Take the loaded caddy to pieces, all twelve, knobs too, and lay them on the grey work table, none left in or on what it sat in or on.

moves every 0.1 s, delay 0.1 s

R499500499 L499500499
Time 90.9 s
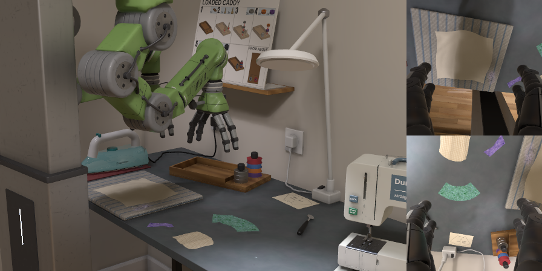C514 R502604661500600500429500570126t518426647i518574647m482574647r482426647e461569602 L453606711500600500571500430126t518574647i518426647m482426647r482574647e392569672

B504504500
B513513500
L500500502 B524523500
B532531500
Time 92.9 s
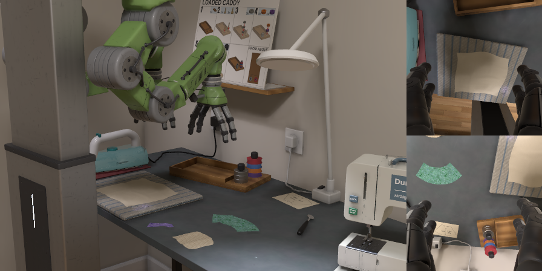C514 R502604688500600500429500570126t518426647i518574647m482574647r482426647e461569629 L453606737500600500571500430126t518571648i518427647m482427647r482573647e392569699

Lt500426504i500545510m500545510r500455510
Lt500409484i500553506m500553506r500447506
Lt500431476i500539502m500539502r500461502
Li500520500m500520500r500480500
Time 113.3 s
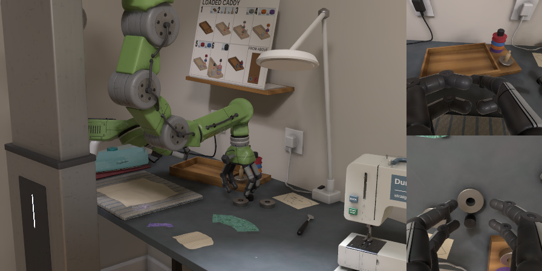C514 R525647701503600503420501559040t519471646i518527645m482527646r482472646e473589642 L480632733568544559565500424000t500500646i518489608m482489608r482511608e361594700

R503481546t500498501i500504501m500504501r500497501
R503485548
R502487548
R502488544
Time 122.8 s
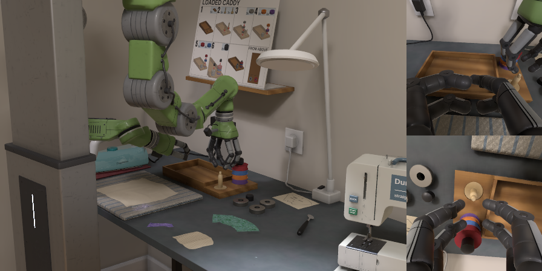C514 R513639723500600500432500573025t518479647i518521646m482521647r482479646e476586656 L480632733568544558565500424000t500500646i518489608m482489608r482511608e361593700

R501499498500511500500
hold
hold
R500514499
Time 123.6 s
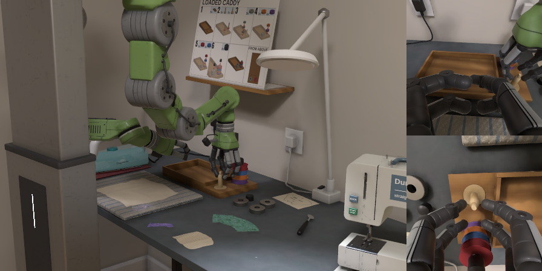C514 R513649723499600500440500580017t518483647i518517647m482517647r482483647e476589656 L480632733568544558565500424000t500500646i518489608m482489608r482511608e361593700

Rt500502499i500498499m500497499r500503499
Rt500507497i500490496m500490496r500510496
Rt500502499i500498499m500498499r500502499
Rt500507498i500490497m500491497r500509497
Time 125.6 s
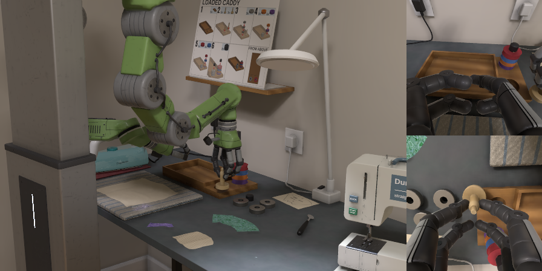C514 R515643699500600501439499580012t518486647i518514647m482510645r482490645e470589640 L480632733568544558565500424000t500500646i518489608m482489608r482511608e361593700

R503512460
R502517468
R501518480t500504498i500494498m500498499r500502499
R500516491t500504499m500497499r500503499
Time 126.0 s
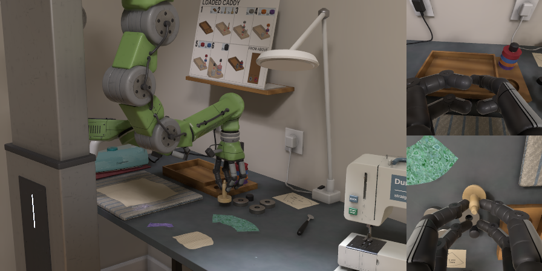C514 R516650688499600501439499580011t518487646i518514646m482510645r482490645e464591631 L480632733568544558565500424000t500500646i518489608m482489608r482511608e361593700

R500510497t500501500i500498500m500499500r500501500
R500505499t500499500i500501500m500502500r500498500
Rt500498500i500502500m500504501r500496501
Rt500498500i500502500r500496501
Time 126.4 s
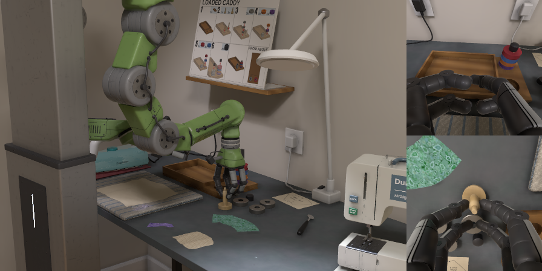C514 R516652688500600500439500580015t518485647i518516647m482512645r482488645e464592631 L480632733568544558565500424000t500500646i518489608m482489608r482511608e361593700

Rt500497500i500503500m500504501r500496501
Rt500494500i500506500m500507501r500493501
Ri500504500m500507501r500493501
Rm500506500
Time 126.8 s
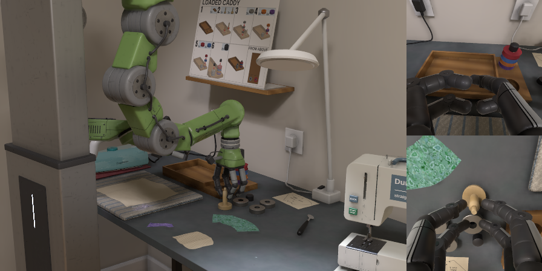C514 R516652688500600500439500580024t518480647i518520647m482517647r482482647e464592631 L480632733568544558565500424000t500500646i518489608m482489608r482511608e361593700

Rr500497500
R500494500m500502500
R500484500
R501473505
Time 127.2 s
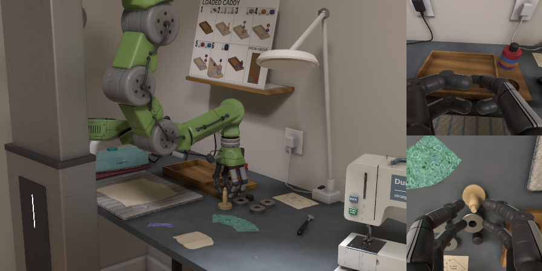C514 R516648688500600500439499580026t518479647i518521647m482521646r482480647e464591631 L480632733568544558565500424000t500500646i518489608m482489608r482511608e361593700

R503464512
R505463522500498499500t500495500i500505500m500505500r500494500
R508469534500495499500t500494500i500506500m500506500
R511478542501493499500r500495500 L507501498500501500500
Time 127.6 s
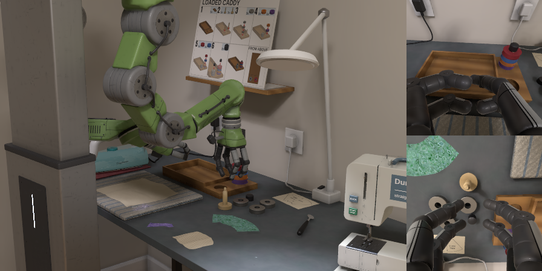C514 R518635697501600501437500577033t518475647i518524647m482524647r482476647e470587639 L480631733568544559565500424000t500500646i518489608m482489608r482511608e361593700

R513487547501493499500 L521503495500503500500
R513492549501493498500 L535505492500505500500
R513494549502493498500 L545506489500506500500
R512495547502492499500 L550506488500506500500
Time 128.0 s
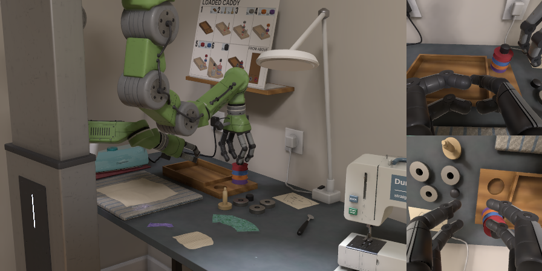C514 R525630721503600502428501569037t518473647i518527647m482527647r482473647e480583655 L497634729572543554559501420000t500500646i518489608m482489608r482511608e373597699

R511496543502492498500 L549506487499506500500
R509499537502492498500 L542504489499506500500
R506503527502493498500 L531503491499507500500
R503504516502495498500 L519502494500506500500
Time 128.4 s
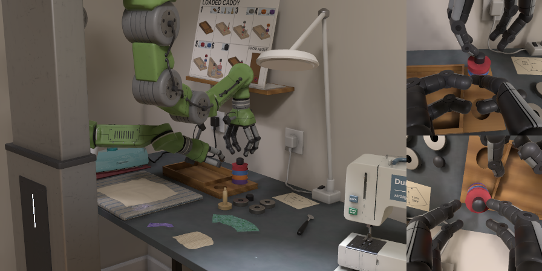C514 R529630735504600503421502561037t518473647i518527647m482527647r482473647e486578668 L513636725576544548553500415000t500500646i518489608m482489608r482511608e389599699

R500502506502497499500 L507500497
hold
hold
hold
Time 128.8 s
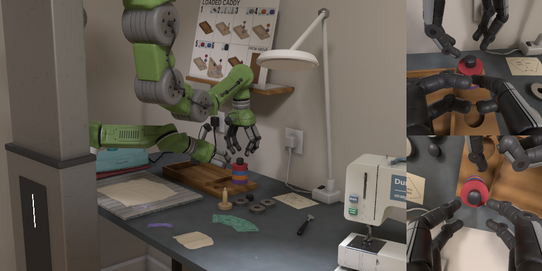C514 R529631737505600505419501559037t518473647i518527647m482527647r482473647e486578669 L515636724577544546551500414000t500500646i518489608m482489608r482511608e390599698

R500500499
hold
R500500499
R500500499
hold
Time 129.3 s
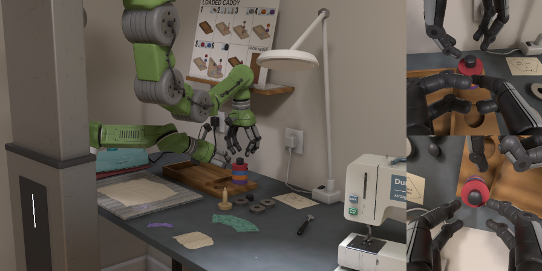C514 R529631737505600505419501559037t518473647i518527647m482527647r482473647e486578668 L515636724577544546551500414000t500500646i518489608m482489608r482511608e390599698

hold
R499508500 L504501503
R499517501t500503500i500497500m500497500r500503500 L509503507
R499517501t500509500i500491500m500492500r500509500 L510504508
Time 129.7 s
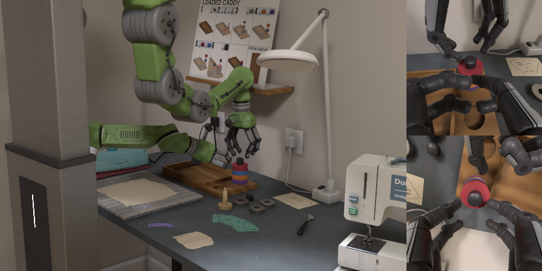C514 R529635737505600505419501559036t518474647i518526647m482526647r482474647e486579668 L517637726577543546551500414000t500500646i518489608m482489608r482511608e392599698

R499512500t500512500i500488500m500488500r500512500 L508503508
Rt500503499i500495499m500495499r500505499 L506503506
R499501499t500506498i500490497m500491497r500509497 L504504503
Rt500510496i500485494m500487495r500513495 L502504501
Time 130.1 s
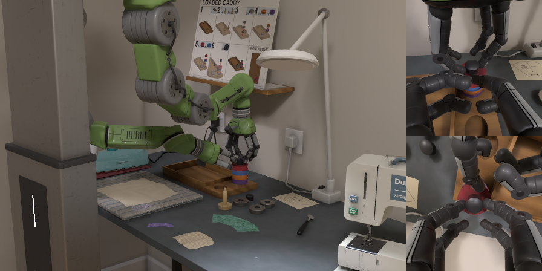C514 R529638737505600505419501559020t518482646i518518646m482514645r482486645e486580668 L521639729577544546551500414000t500500646i518489608m482489608r482511608e396599698

Rt500512496i500484494m500487495r500514495 L500503500
Rt500512496i500483494m500490496r500510496 L500502500
Rt500512496m500494498
R499496500 Lt500501501
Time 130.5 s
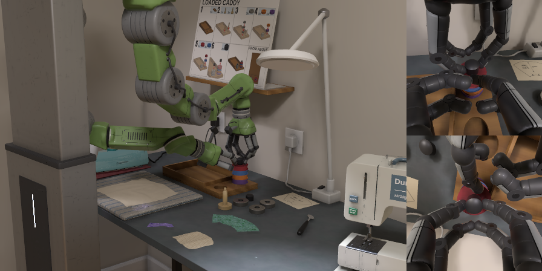C514 R529638737505600505419501559019t518483646i518518646m482507642r482494642e486580668 L521640729578543546551500414000t500499646i518489608m482489608r482511608e396599699

R500492500
R500488500
R499487499
R499493499
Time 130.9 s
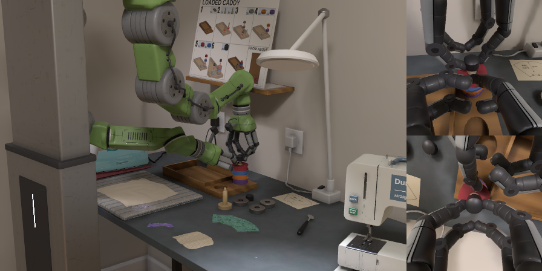C514 R529634737505600505419501559019t518483647i518518647m482506642r482494642e486579668 L521640729577543546551500414000t501499647i518489608m482489608r482511608e396599699

hold
Lt499502500
hold
hold
R499499499 Lt498502501
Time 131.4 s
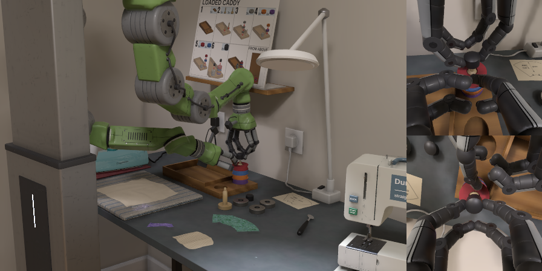C514 R529634737505600505419501559019t518483647i518518647m482506642r482494642e486579669 L521640729577543546551500414000t501500646i518489608m482489608r482511608e396599699

R502497493 L496499497
R509493483 L492496495t498501500
R515495472 L487493492500499500500t499500500
R521504463 L481488489500497500500t500498499
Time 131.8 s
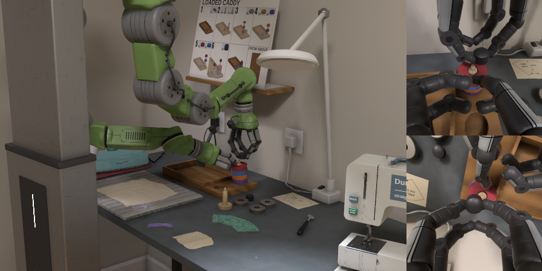C514 R534633728505600505419501559019t518483647i518518647m482506642r482494642e486580664 L517638727577544547552500415000t499501647i518489608m482489608r482511608e393599698

R524511458 L472487491500496500500t501500500
R524514457 L462489499500495500500t501500500
R524515457 L456492506500495500500
R523516458 L453494510500495500500
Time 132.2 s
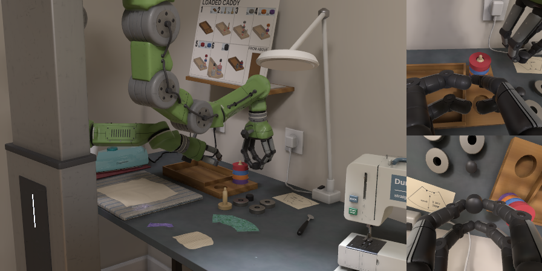C514 R544638712505600505419501559019t518483647i518518647m482506642r482494642e487584654 L503634726574544551557500418000t500500647i518489608m482489608r482511608e380598699

R524515458e501503482 L455495512501495499500e478497501
R524515457e502502484 L458495512501495499500
R524517458 L464496510500495500500
R523519458 L473497508500495500500
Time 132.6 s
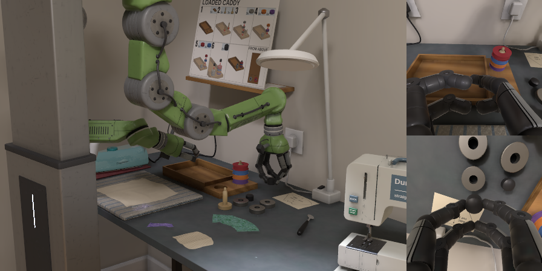C514 R555646693505600505419501559019t518483647i518518647m482506642r482494642e488586647 L485632731570544556562500422000t500500647i518489608m482489608r482511608e364594700

R521521462 L484498505501496500500
R517524469 L492500502
R512523480 L498500500
R505520489
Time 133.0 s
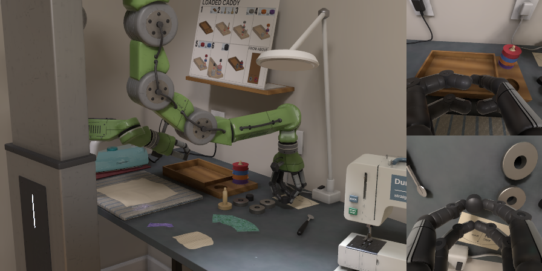C514 R563657679504600505419501559019t518483647i518518647m482506642r482494642e490588643 L481632733568544558565500424000t500500647i518489608m482489608r482511608e361593700

R501514495t500506498i500491497m500498499r500502499
R500507499t500499500i500499500m500499500r500501500
R499503500i500501500m500501500r500499500
Rt500499500i500502500m500502500r500498500
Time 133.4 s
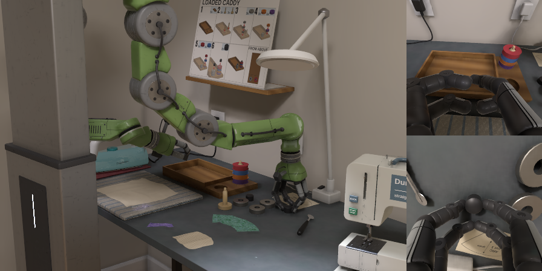C514 R563660679505600505419501559021t518481647i518518647m482507643r482493643e491589643 L480632733568544559565500424000t500500647i518489608m482489608r482511608e361594700

Rt500499500i500503500m500502500r500498500
Rt500498500i500504501m500503500r500497500
Rt500491500i500510501m500513502r500487502
Rt500489500i500512501m500515503r500485503
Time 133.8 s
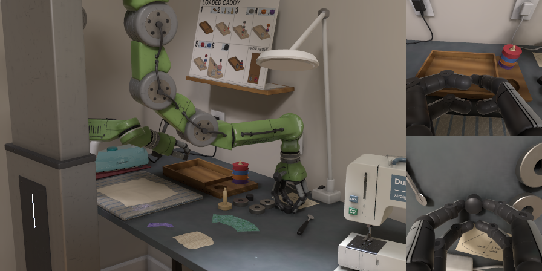C514 R563660679505600505419501559026t518478647i518520646m482512643r482488643e491589643 L481632733568544559565500424000t500500647i518489608m482489608r482511608e362594700

Rt500490500i500513501m500513503r500487503
R498499500t500497500i500512501m500508502r500492502
R497490501t500502500m500505501r500495501
R495479505t500504500
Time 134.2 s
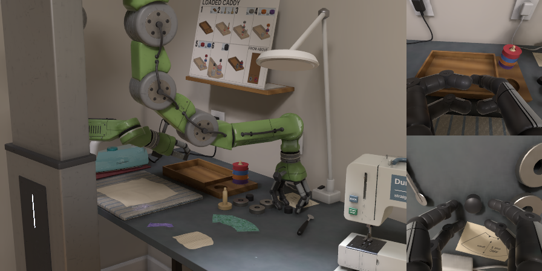C514 R563657679505600505419501559047t518471647i518534647m482526646r482474646e490588643 L481632733568544559565500424000t500500647i518489608m482489608r482511608e362594700

R490471514i500497500
R483467524t500497500i500498500m500505500r500495500
R477471532499503500500t500491500i500503500m500510500r500490500
R474477538499505501500
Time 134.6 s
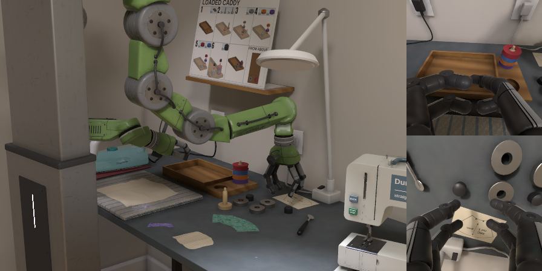C514 R556646688506600504421502561048t518469647i518533647m482530646r482470646e487587645 L480632733568544559565500424000t500500647i518489608m482489608r482511608e361594700

R473480541499506502500
R472482542500506502500
R471483542500506502500
R471483541500506502500
